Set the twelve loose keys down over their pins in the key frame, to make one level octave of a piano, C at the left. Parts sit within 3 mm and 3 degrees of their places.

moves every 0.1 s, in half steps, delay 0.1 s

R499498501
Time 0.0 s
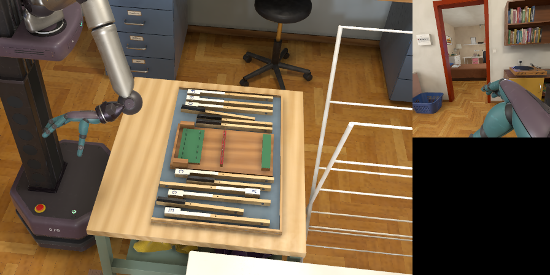C546 R399801527451565441413464532096t515488623i521606624m504606625r487607622l472604602e419713599

B501497500
B503490500
B506480500
B509469500
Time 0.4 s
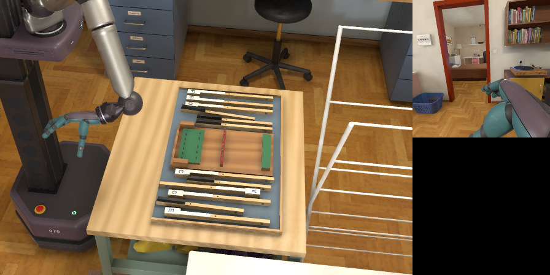C546 R399800523451565441413464532096t515488623i521606624m504606625r487607622l472604602e420713595

B512459499
B514452499
B516446500
R497500500 B518441500
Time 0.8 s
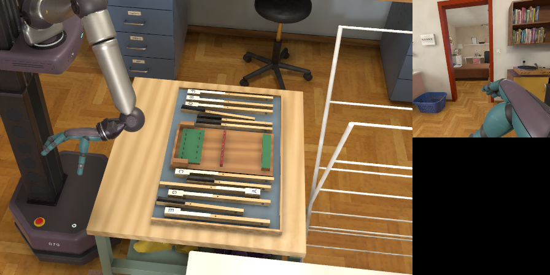C546 R403801502451565441413463532096t515488623i521606624m504606625r487607622l472604602e423713574

B519437499
B519435499
B519435499
B518437500
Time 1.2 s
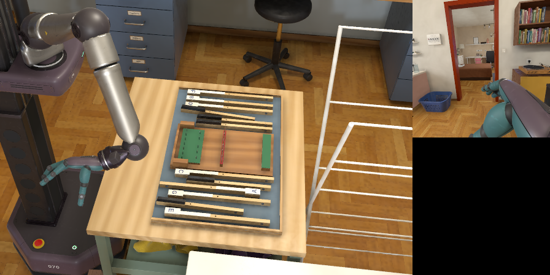C546 R407801473451565442413463533096t515488623i521606624m504606625r487607622l472604602e428713545

B517441500
B516446500
B514453499
B512461499
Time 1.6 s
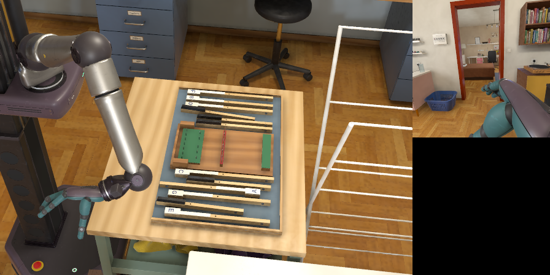C546 R411801448451565442413463533096t515488623i521606624m504606625r487607622l472604602e432713521

B509470500
B506479500
B503489500
hold
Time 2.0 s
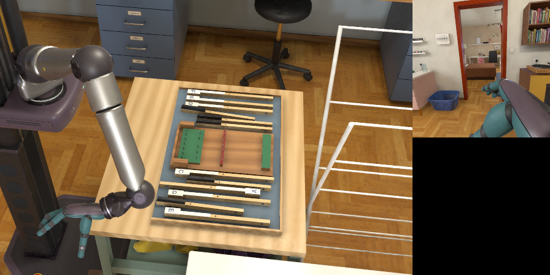C546 R413801438451565442413463533096t515488623i521606624m504606625r487607622l472604602e434713511

hold
hold
hold
hold
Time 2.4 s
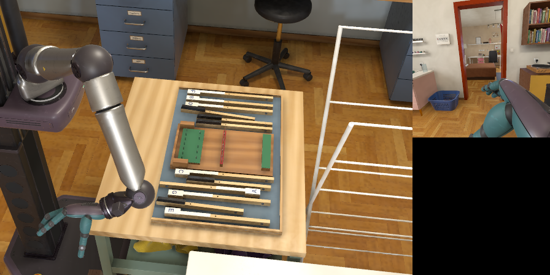C546 R413801439451565442413463533096t515488623i521606624m504606625r487607622l472604602e434713511

hold
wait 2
Rr500498500
Ri501500500m501500500r500475500l501490505
Ri502500500m502500500r501445484l504460505
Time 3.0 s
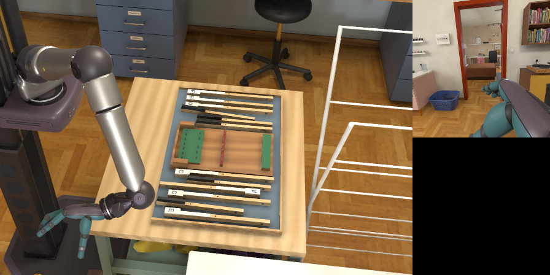C546 R413801439451565442413463533096t515488623i521606624m504606625r487600622l472603603e434713511

Rr502440459l507438484
Ri502500500r503460446l506447457
Rr502486464l503474455
Rl500497472
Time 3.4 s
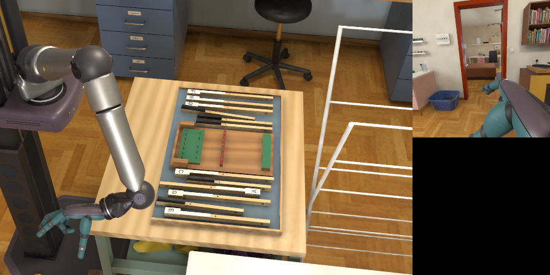C546 R413801439451565442413463533096t515488623i524605624m506606625r490540572l479538570e434713511

Rr500500498l500501491
R501498504t500506501i500491501m500493500r500501496l500501496
R511494517t500512501i500485501m500488500
R523488534t500513501i500486501m500488500
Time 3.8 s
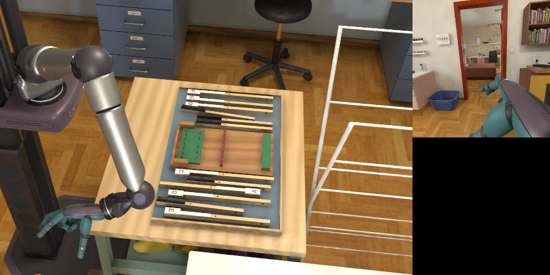C546 R413801439451565442413463533090t515494624i524597626m506600625r490540567l478539560e434713511

R536484551t500513500i500489500m500488500r500500499
R540482556t500512500i500489500m500488500
R531488542t500513500i500490500m500488500
R515492522t500513500i500489500m501488500
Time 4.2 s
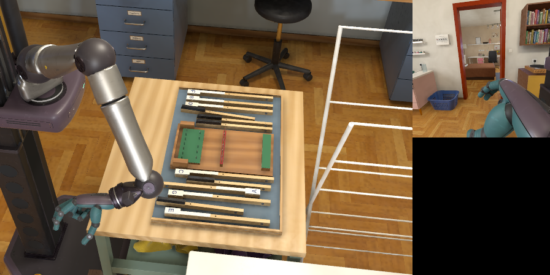C546 R420798448451565441413464533059t515509624i524582626m506585625r490540566l478539559e436710516

Rt500511500i500488500m501488500
Rt500510500i500488500m500488500
Rt500509500i500488500m500488500
Rt500509500i500494500m500493500
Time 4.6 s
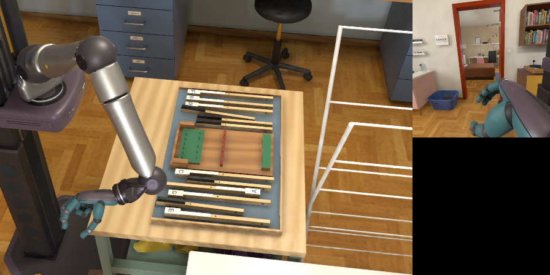C546 R420798448451565442413463533032t515522624i524568626m506570625r490540566l478539559e436710516

Rt500508500i500496500m500495500
R497498503t500503500m500496500
Ri500498500m500499500
Rt500506499i499496499m500496499r500500499l501500499
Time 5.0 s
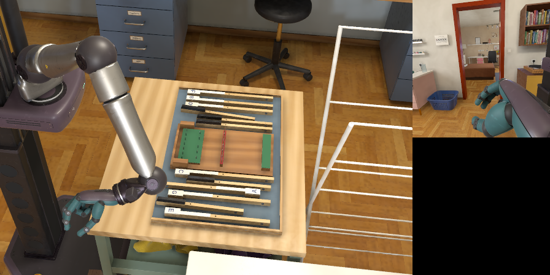C546 R420798448451565442413463533021t515528624i524564626m506564625r490540566l478539559e436709516

Rt500502500i500500499m500499500r499500500l501500500
Ri500501500
hold
hold
Rr501500500
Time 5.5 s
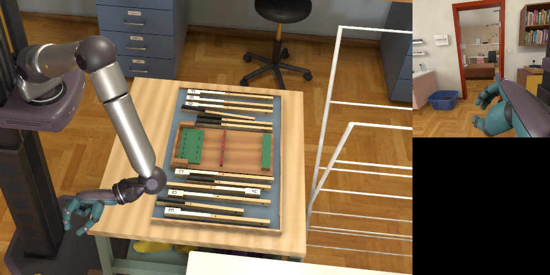C546 R420798448451565442413463533018t515531624i524564626m506563625r490540566l479539559e436709516

R499498499501496499500
R504496496504492496500
R510492491509484492500e482478501
R520488487510476488500e470466500
R529482481513468485500e460456501
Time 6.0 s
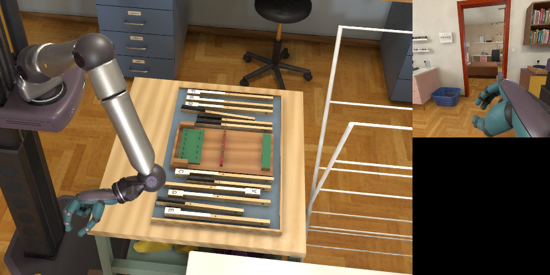C546 R423797447458569441409466524018t515530624i524564626m506563625r490540566l479539559e433706516

R539476480515460484500e450450505
R552468480516450482500e444442510
R566458483516440482500e434436517
R580444489515430484500e427430524
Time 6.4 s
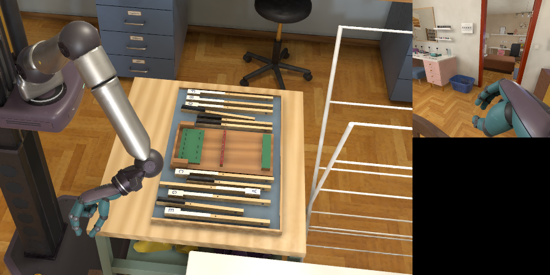C546 R432793443482578440404474495018t515530624i524564626m506563625r490540566l479539559e424697518

R595430500513420485500e418428532
R608414515509412489500e413426542
R619398532502404493500e410428553
R626382555494396500500e408430565
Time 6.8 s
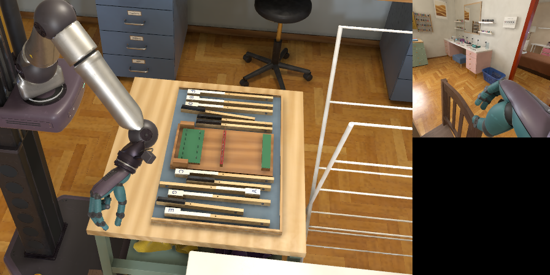C546 R452779444518582445417482447018t515530624i524564626m506563625r490540566l479539559e410684524

R632372585488386508500e408434577
R648374620481372518500e411442584
R661396648476362527500e429456576
R661434664475360531500e452474555
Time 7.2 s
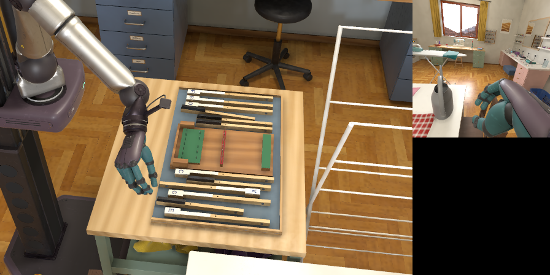C546 R478759463546581462475471408018t515530624i524564626m506563625r490540566l479539559e395674537

R649472665477364534500e475486529
R626498664481372536500e490496509
R598514663481378536500
R570522662481382536500
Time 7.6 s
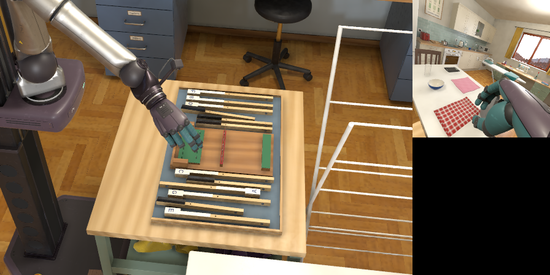C546 R502756492546588489553462424018t515530624i524564626m506563625r490540566l479539559e392672541

R541528655480388535500
R515532644480394535500
R493532629479402533500
R475532612480408532500
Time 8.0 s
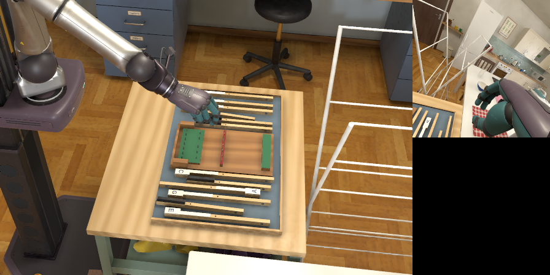C546 R506762519529596502593472478018t515530624i524564626m506563625r490540566l479539559e392673540

R463530593480418529500
R459528576483426526500
R455524560486436523500
R457520545488446522500
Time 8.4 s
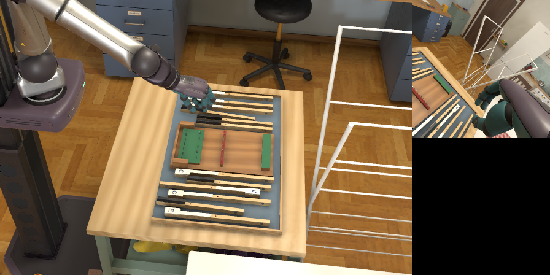C546 R498767533512599500596488525018t515530624i524564626m506563625r490540566l479539559e393673539

R460516534489456518500
R466512523492466515500
R475506515495476510500
R486502508
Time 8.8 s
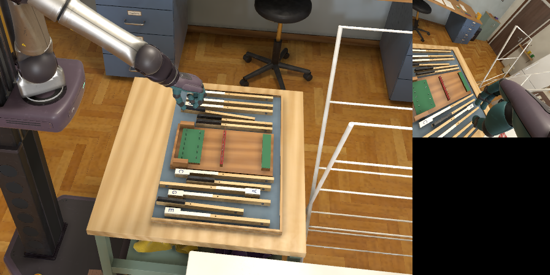C546 R492770538503600496589499547018t515530624i524564626m506563625r490540566l479539559e393673539

hold
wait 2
R499500499
R499508499e499510493
R497522500e499524493
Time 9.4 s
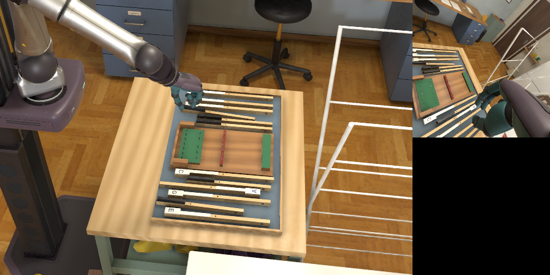C546 R492770538503600495588500548018t515530624i524564626m506563625r490540566l479539559e393674538

R497540500e499540493
R497556500e503550494
R497562500e505554493
R499556501e503552497
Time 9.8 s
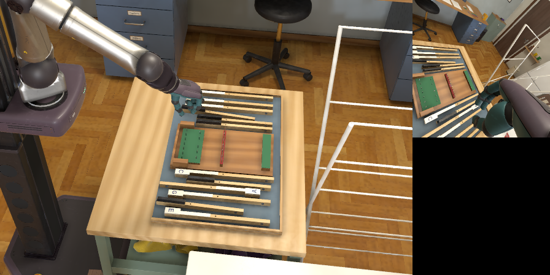C546 R492779538502600496588500548018t515530624i524564626m506563625r490540566l479539559e394681537

R497550500e501552499
R497546500e499550501
R497544500e497550503
R497534500e495546507
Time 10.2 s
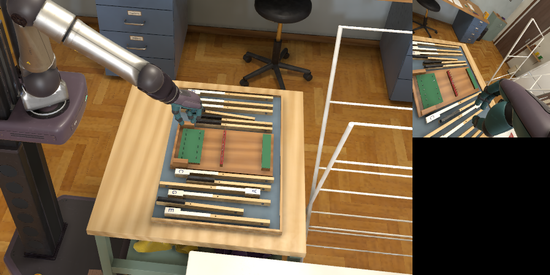C546 R492788538503600496588500548018t515530624i524564626m506563625r490540566l479539559e394690537

hold
hold
hold
hold
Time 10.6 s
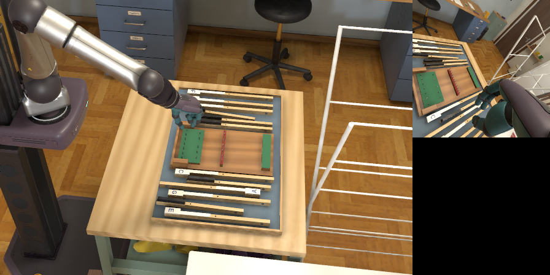C546 R492790538503600496588500548018t515530624i524564626m506563625r490540566l479539559e393694538

R506510497499494499500
R513522493496486498500
R526542487494476497500
R536560480493466495500
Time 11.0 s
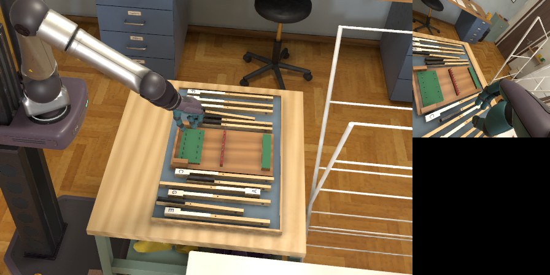C546 R494793537504600494584500554018t515530624i524564626m506563625r490540566l479539559e396696533

R543572476492460494500
R546578474492456491500
R548580472491454490500
R549582474491454490500
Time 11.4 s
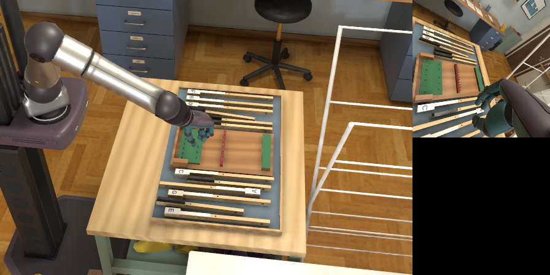C546 R502807533510599491568500574018t515530624i524564626m506563625r490540566l479539559e407707517

R549582474492454488500
R549582474492454488500
R548582472495454488500
R548582472495454488500
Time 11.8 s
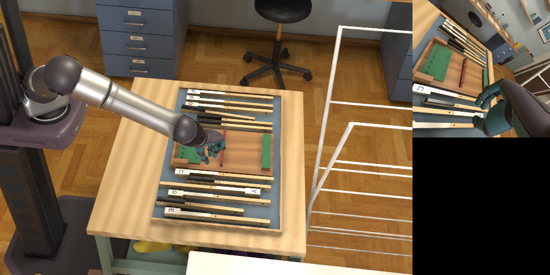C546 R512821528519598491545500590018t515530624i524564626m506563625r490540566l479539559e418724506

R548582472495454488500
R548584472496456487500
R541592476498462489500
R532598482498468491500
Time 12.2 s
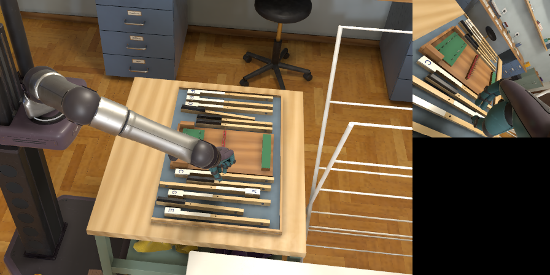C546 R521836523527596495519500598018t515530624i524564626m506563625r490540566l479539559e428743499

R519586488497480494500
R509566495
R501538499499496499500
hold
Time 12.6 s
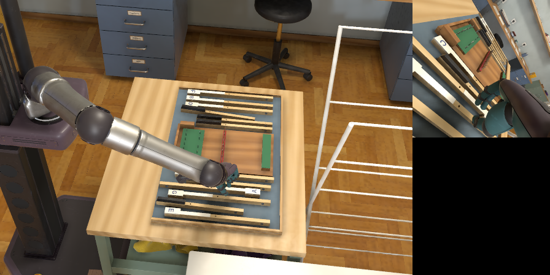C546 R524849522530595497510500599018t515530624i524564626m506563625r490540566l479539559e433754498

hold
hold
R497506500500502500500t500501500i500499500m500499500
R499516499i500498500
R497526500
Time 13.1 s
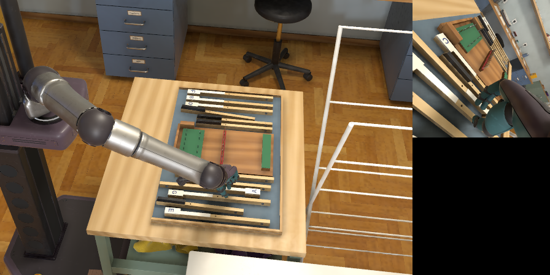C546 R523851522530595497510500599017t515531624i524563626m506563625r490540566l479539559e433755498

R500532500
R499532501
R499528501
R496518498
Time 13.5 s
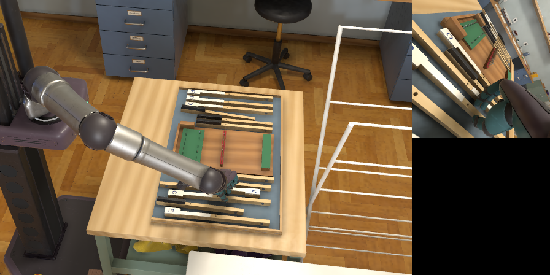C546 R524856522530595497510500599016t515531624i524562626m506562625r490540566l479539559e434759498

R497508494
R498502491
R498500491
hold
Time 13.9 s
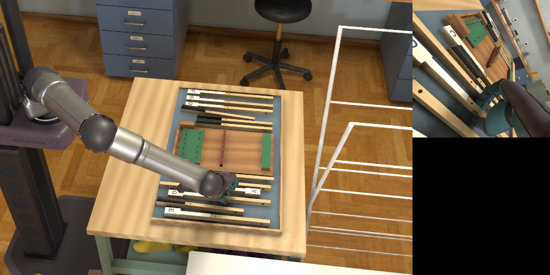C546 R523857520530595497510500599016t515531624i524562626m506562625r490540566l479539559e434760498

hold
R499498501
R500498506
hold
R498500504
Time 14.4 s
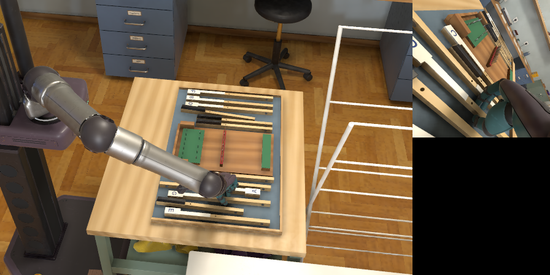C546 R524857520530595497510500599016t515531624i524562626m506562625r490540566l479539559e434760498

R497504503
R499506501
hold
R499502501
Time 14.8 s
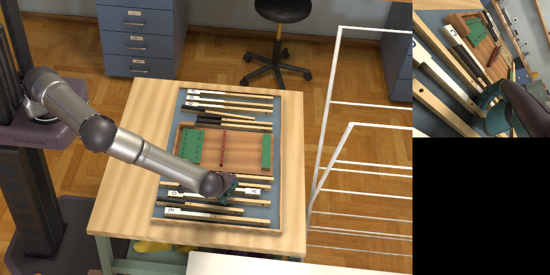C546 R524858520530595497511500599015t515531624i524562626m506561625r490540566l479539559e434761498

hold
Rm500502500
hold
Rt500505500i500494500m500496501
Rm500496501
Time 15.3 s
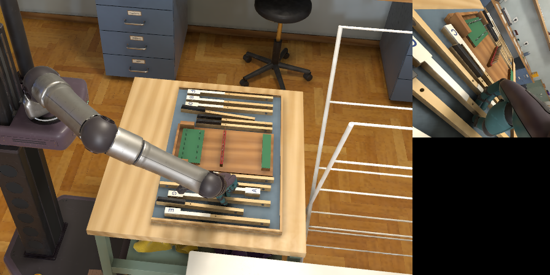C546 R523858521530595497510500599014t515532624i524561626m506562625r490540566l479539559e434761498

Rt500505500i500493500m500495500
Rt500501499i500496499m500498499
Rt501508498i499495498m500496498r500500499
Rt501515495i498492497m499493497r500500497l500500497
R497498500t502521493i498490496m499491496
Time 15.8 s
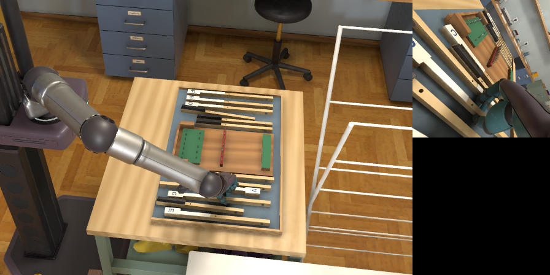C546 R524858521530595497510500599009t515534625i524558626m506558625r490540566l479539559e434761498

R499486501r500500497
R499470501i498489496m500491496r500500497l501500498
R499446501t502517494i498491497m500492497l501501498
R499426501t502514495i498493497m500494497r499500497l501501498
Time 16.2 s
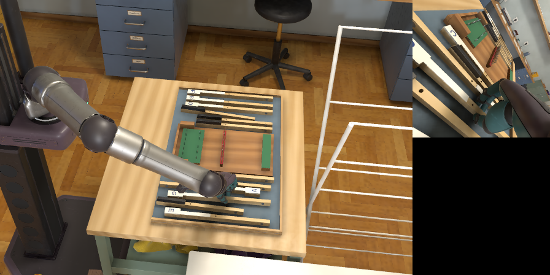C546 R523856521530595497510500599007t515535624i524557626m506558625r491540562l479539556e433758498

R501416513r499500497l500500498
R503418530501500499500l500500498
R504444567r500501497l500500498
R508472601
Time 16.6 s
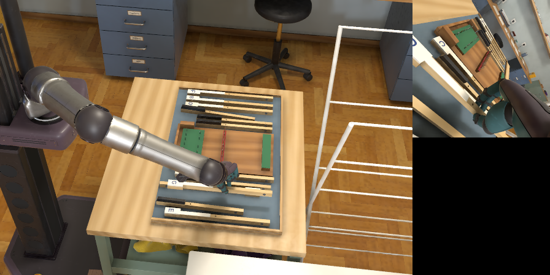C546 R524842523531595497511500599007t515535624i524558625m506558625r490540559l479540553e431749500

R510494626l500501498
R514500634499500499500
R513502635r500501499
R511502634500500497500l500501499
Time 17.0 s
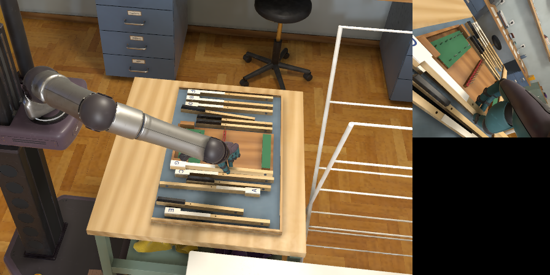C546 R526841544531595497511500599007t515535624i524558625m506558625r490541557l478541551e437744507

R510504624t501516495i499491497m499493497r500501499
R508502609t501514496i499492498r499501499
R506504584
R503504557
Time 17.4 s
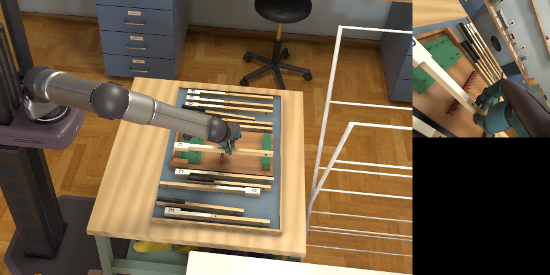C546 R528842565531595497511500599007t515535625i524557626m506558625r490542556l478542551e444743514

R502504528r500501500
hold
hold
hold
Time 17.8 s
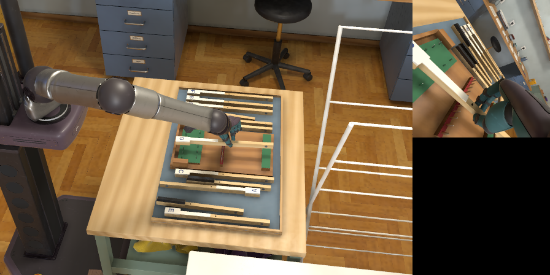C546 R529842570531595497511500599007t515535625i524557626m506558625r490543556l478542550e445743516

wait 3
R499498499
hold
hold
R497502500499502499500
R499506501499504499500i498492497m500494498
R499510501
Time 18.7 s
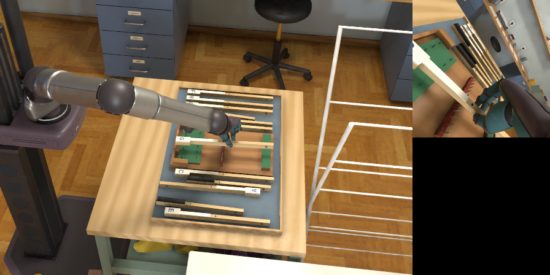C546 R529843570532595496511500599007t515535625i524557626m506558625r490543556l478542550e445743516

R499510501
R497510500500500497500
R497508500
R497510500
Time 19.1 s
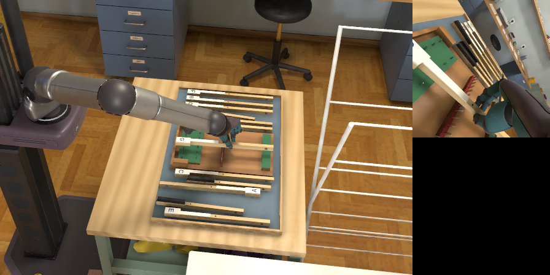C546 R529845570533594496512500599007t515535625i524557626m506558626r490543556l478542550e445745516

R497508500
R499506499
hold
R499500499
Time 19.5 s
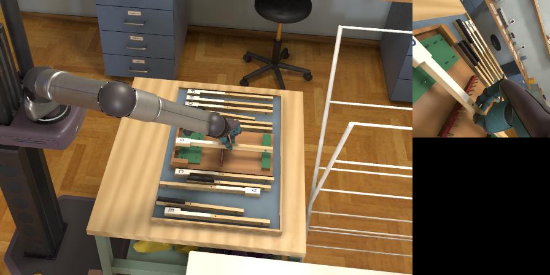C546 R529846570533594496512500599007t515535625i524557626m506558626r490543556l478542550e446746515

hold
hold
R497502500502498493500
R497506500503498489500
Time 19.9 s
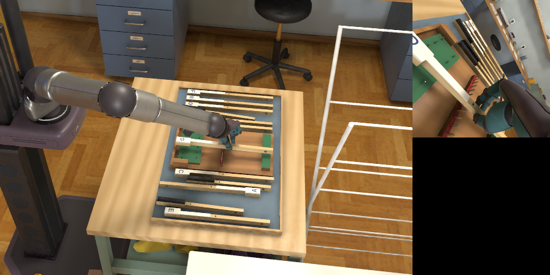C546 R529847570534594496512500599007t515535625i524557626m506558626r490543556l478542550e445746515

R496508498502498490500
R497510500502498496500
R497512500
R500514500500500503500
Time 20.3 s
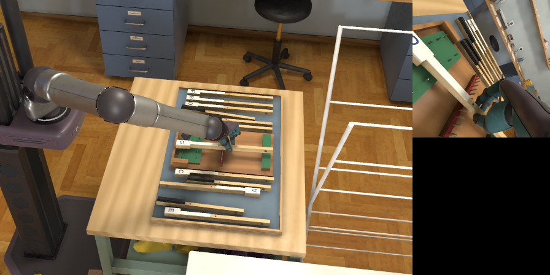C546 R529849570537593498511498599007t515535625i524558626m506558626r490543556l478542550e445749513

R500512500500500503500
R500512500500500503500
R499508499500500503500
hold
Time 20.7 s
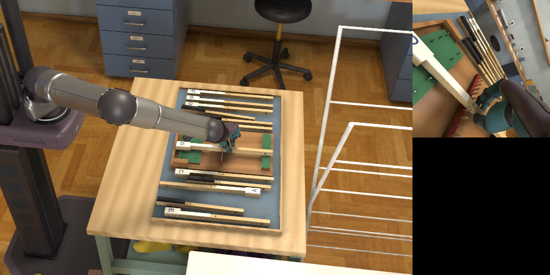C546 R529851570536593498511498599007t515535625i524558626m506558626r490543556l478542550e446750513

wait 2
Rt502511497i499494498m500495498
Rt501504499i500498499m500498499
Rt500499500i500501500m500501500
Rt500497500i500503500m500503500
Rt500495500i500505500m500505500
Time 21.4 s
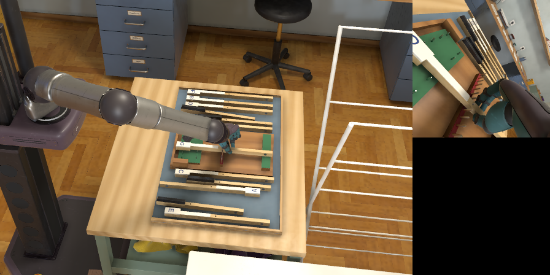C546 R529851570535594497511499599011t515533625i524560626m506560626r490543556l478542550e446750513

Rt500495499i499505499m500505499r500498503l500498504
Rt500498499i499503499m500502499r500499503l500499503
Rr500498506l501498506
R499496501t500501500i500499500r500499504l501499502
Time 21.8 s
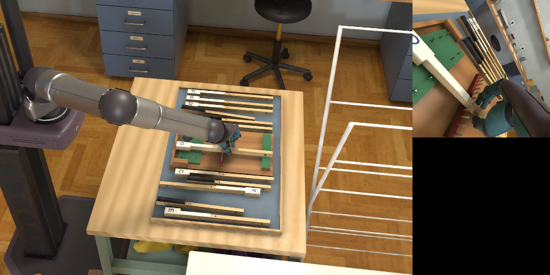C546 R529851570535594497511499599019t515530624i523564625m506564625r490542559l478540554e446750513

R499480501l501498503
R498462504r500500502l501499503
R499446523r500500502
R502440550r500500502
